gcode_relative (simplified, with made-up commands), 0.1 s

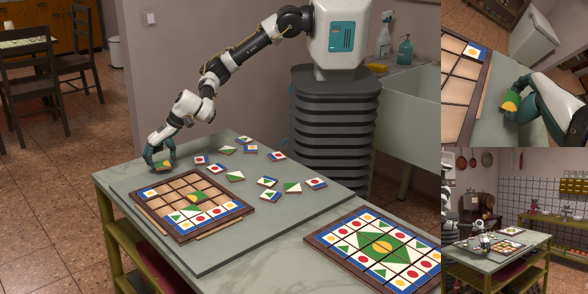R 383 -619 51, 0 0 -100, 35 -94 0, 46, tips 15 15 125, 24 76 126, 7 77 125, -10 40 61, -21 40 55. Base. Camera 1665 -304 751, -89 -8 -45, -7 100 -3

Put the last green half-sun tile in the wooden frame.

G91 G1 X9.2 Y4.0 Z5.2 A0.0 B-0.1 C1.0 S31.3
